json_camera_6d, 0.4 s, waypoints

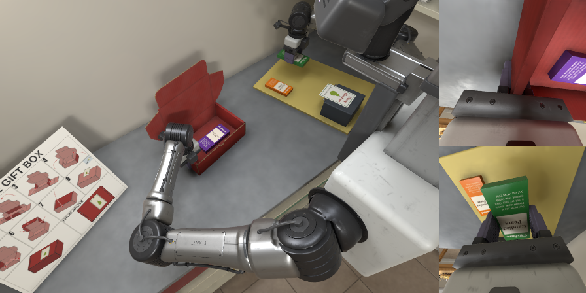R 304 -375 1122, 9 54 84, 63 -68 38, 55. L -112 58 994, 8 55 83, 71 -62 34, 9. Base. Camera 880, -8 -55 -83
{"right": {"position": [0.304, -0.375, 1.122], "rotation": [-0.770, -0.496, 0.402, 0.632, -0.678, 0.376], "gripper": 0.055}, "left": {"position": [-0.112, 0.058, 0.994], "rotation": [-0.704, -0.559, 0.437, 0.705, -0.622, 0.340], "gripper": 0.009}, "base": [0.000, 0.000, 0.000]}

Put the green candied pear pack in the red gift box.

{"right": {"position": [0.270, -0.347, 1.106], "rotation": [-0.866, -0.374, 0.331, 0.492, -0.752, 0.439], "gripper": 0.045}, "left": {"position": [-0.113, 0.058, 0.994], "rotation": [-0.703, -0.560, 0.439, 0.707, -0.622, 0.337], "gripper": 0.000}, "base": [0.000, 0.000, 0.000]}
